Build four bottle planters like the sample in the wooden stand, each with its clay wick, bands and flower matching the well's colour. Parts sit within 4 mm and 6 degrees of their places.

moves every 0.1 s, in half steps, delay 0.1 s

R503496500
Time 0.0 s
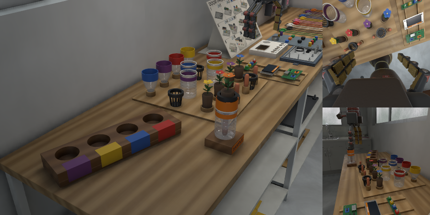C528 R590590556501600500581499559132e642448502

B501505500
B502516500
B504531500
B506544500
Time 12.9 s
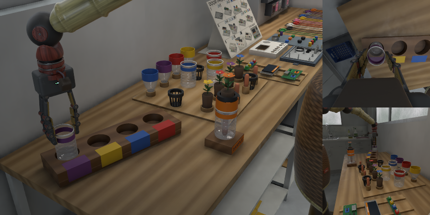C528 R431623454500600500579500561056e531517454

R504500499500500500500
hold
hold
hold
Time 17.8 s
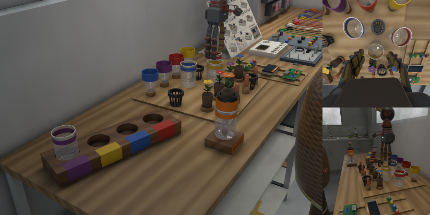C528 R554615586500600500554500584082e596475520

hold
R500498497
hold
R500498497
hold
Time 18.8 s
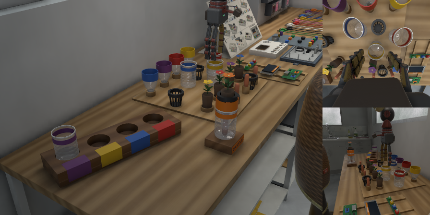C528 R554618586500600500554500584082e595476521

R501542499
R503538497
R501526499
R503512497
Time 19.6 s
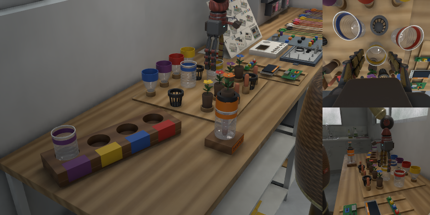C528 R554627586500600500554500584082e593481524

hold
hold
hold
hold
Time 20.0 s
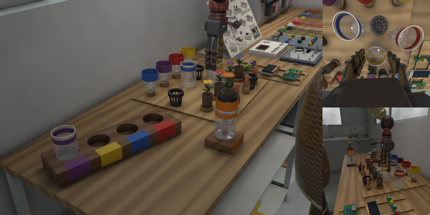C528 R554627586500600500554500584071e593481524

hold
hold
hold
hold
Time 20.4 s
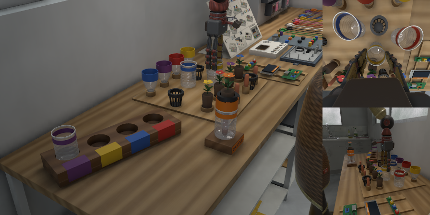C528 R554627586500600500554500584059e593481524

R503496497
R503480497
R501458499
R500426497
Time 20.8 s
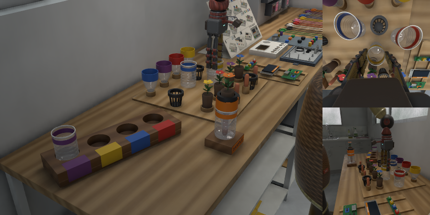C528 R554625586500600500554500584056e593480524

R498406491
R484394479
R471400464500502500500
R452420446499504499500
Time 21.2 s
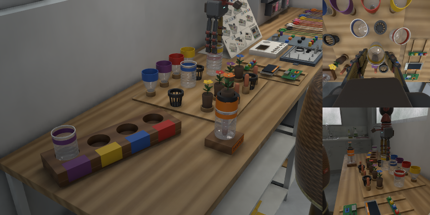C528 R550604581499600501555500584056e597468513

R440442433499506499500
R431470419499508499500
R429490414499508501500
R429504414499508501500
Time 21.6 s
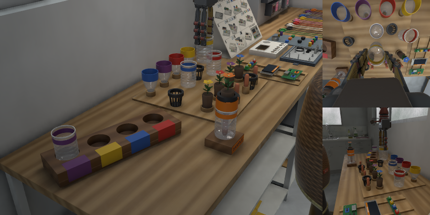C528 R538596568501600501558499581056e594463506

R430508415499506501500
R430510415499506501500
R430510415499508501500
R430510415499508501500
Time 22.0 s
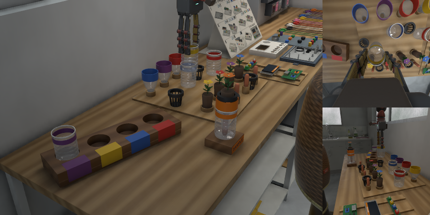C528 R523599551501600501562499578056e587463498

R429510414499506501500
R429510414499506501500
R428510416499508501500
R428510416500508503500
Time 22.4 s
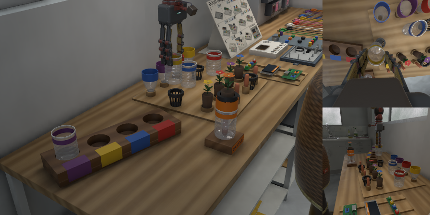C528 R505602531501600501567499574056e576467489

R430510415500506503500
R430508415499506501500
R430510415499506501500
R428510416499508501500
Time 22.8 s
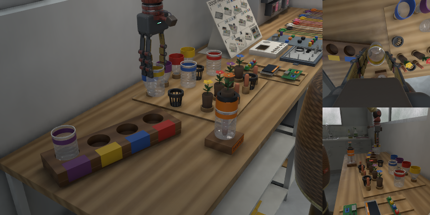C528 R489605513501600501571499571056e567471482

R430510415499508501500
R430510415499506501500
R430508415500506503500
R430508415500508503500
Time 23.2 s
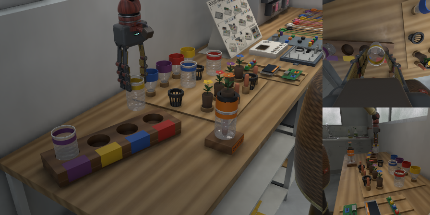C528 R474607495501600501574499567056e558478474

R431510417499508501500
R431512417499506501500
R433514418497506503500
R441516427499506501500
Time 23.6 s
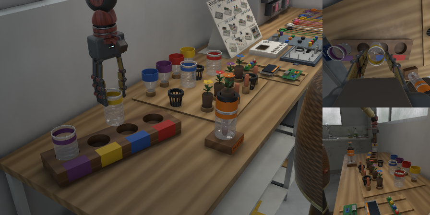C528 R460610480501600501577499564056e551484467

R454518442500506503500
R474520464
R491518484
R500508497
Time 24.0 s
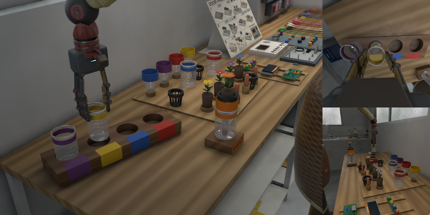C528 R451615469500600501579499561056e544493461

hold
hold
hold
hold
hold
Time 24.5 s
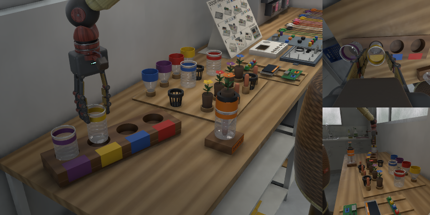C528 R451616469500600500579500561056e543494461

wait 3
R503500500
R503506500
R504510499
R504512499
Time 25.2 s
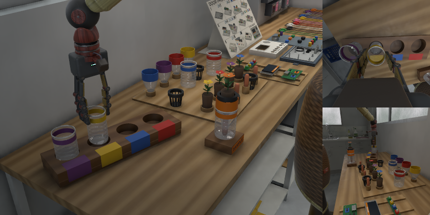C528 R451618469500600500579500561056e543494461

R503514500
R503518500
R503520500
R504520499500500500520
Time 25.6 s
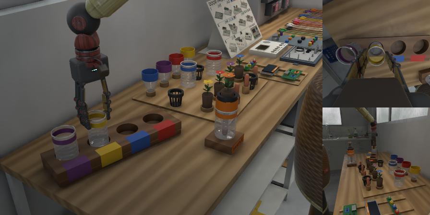C528 R451622469500600500579500561056e541497461

R504510499
R503500500
hold
R503496500
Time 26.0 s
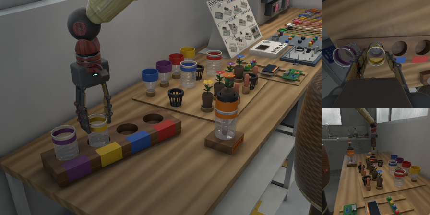C528 R451624469500600500579500561061e541498461

hold
hold
hold
R504492499
R504478499
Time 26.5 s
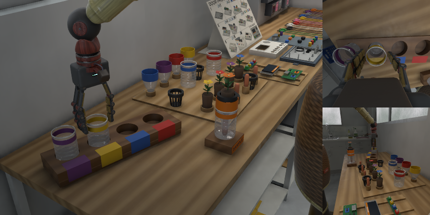C528 R451624469500600500579500561076e541498461

R503462500
R507452505
R513454515500498500506
R529462539500496500500
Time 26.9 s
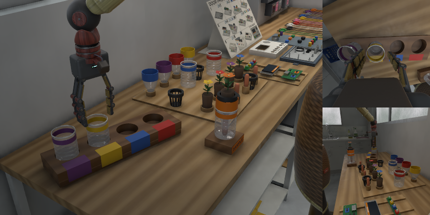C528 R452616471500600500579500561076e544493462

R544472565500494500500
R560482586500494500500
R565486594500492500500
R567492596500492500500
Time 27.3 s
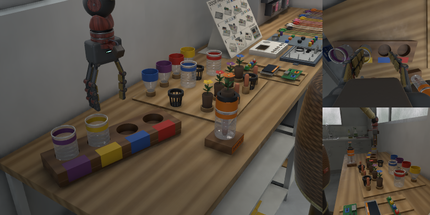C528 R463613487499600500576501565082e551485470

R565496594500492500500
R565498595501492499500
R567496596501492499500
R567496596501492499500
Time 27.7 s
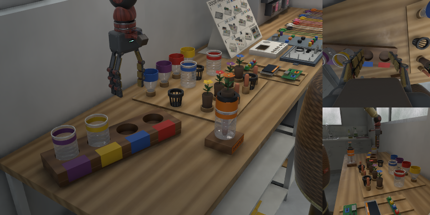C528 R476613507499600500572501570082e558480480

R567496596501492499500
R567496596501492499500
R567498596501492499500
R567496596501492499500
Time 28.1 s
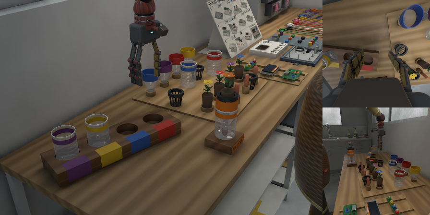C528 R488613525500600500568501573082e563478488

R567496596501490499500
R567496596501490499500
R567496596501492501500
R567498596501492501500
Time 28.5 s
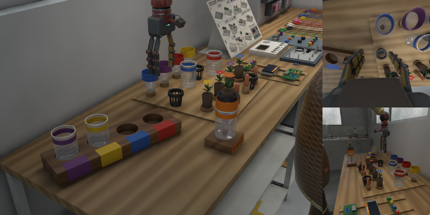C528 R503613547500600499562501578082e571477500

R567496596501492499500
R565498595501492499500
R565498595501492499500
R564502590501492499500
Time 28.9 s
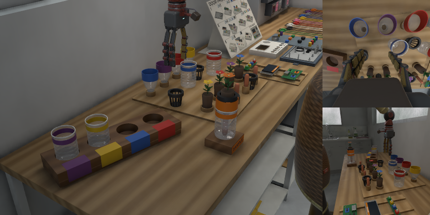C528 R517613568500600499557501582082e578479511

R559504584503494500500
R545510562503496500500
R529512539501496499500
R513506515
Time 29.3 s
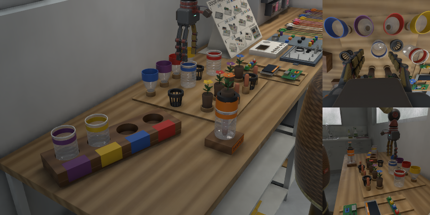C528 R526615581500600500555501584082e581481517

R505500503
hold
hold
R503508500
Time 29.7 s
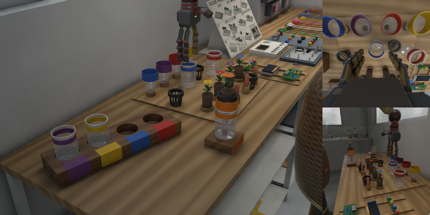C528 R527616582500600500554500584082e582482518

R503522503
R503538503
R501542501
R501536499
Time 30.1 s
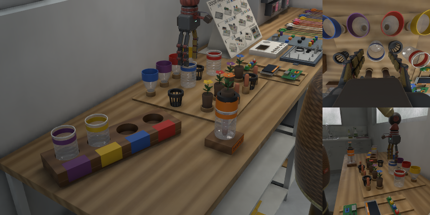C528 R527623583501600500554500584082e580487521

R501526499
R503510500
hold
Re494500511
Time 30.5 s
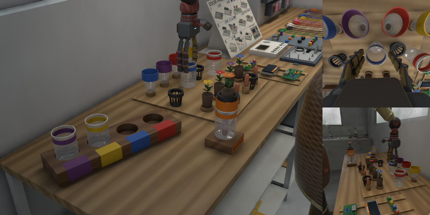C528 R526627583500600500554500584082e579489522

R501496499501500501472
R501498499
hold
hold
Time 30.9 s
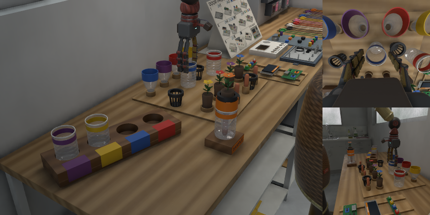C528 R526627582500600501554500584082e579488522

hold
hold
R503496500
hold
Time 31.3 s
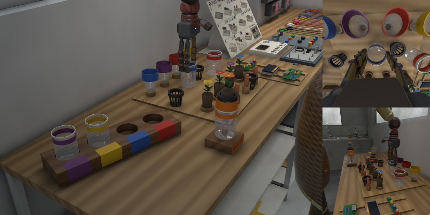C528 R526627582500600501554500584060e579488522

R504494499
R503478497
R500458494
R491432481499502501500
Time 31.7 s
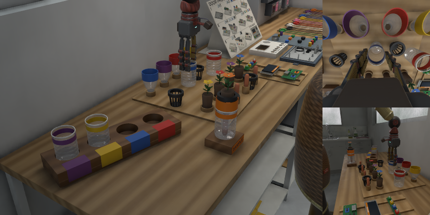C528 R526623582500600501554500584056e580485521

R483420459497504500500
R466428434500508500500
R454448412500510500500
R448472402499510499500
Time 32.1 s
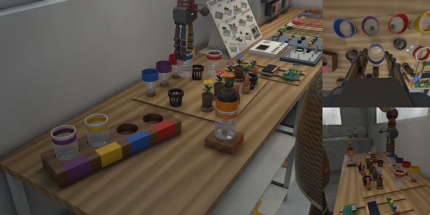C528 R521611572499600501557500582056e580478514

R446484401499510499500
R448494399497510500500
R448494399499510501500
R449496398499510501500
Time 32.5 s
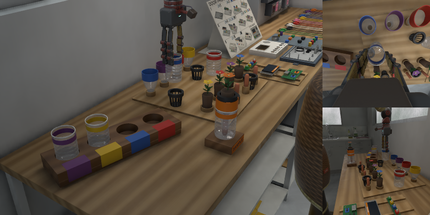C528 R509608552500600500563500578056e576473502

R446496398499510501500
R445496399499510501500
R446498398499510501500
R446496398499510501500
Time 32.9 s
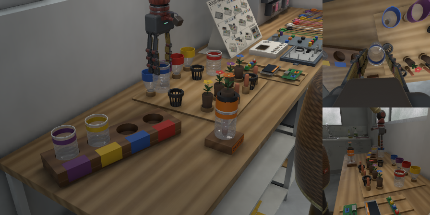C528 R497608530500600501569499573056e570473492

R447496398499510501500
R448496399499510501500
R448498399499510501500
R448500399499510501500
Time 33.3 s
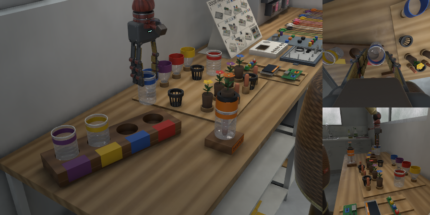C528 R485608509500600501574499567056e564473482

R446504401499508501500
R451512409499508501500
R461522423499508501500
R477528451
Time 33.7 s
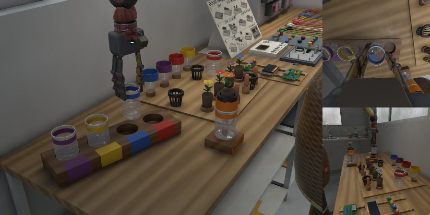C528 R473612487500600501579499562056e556479470

R490526477499502501500
R502516496
hold
hold
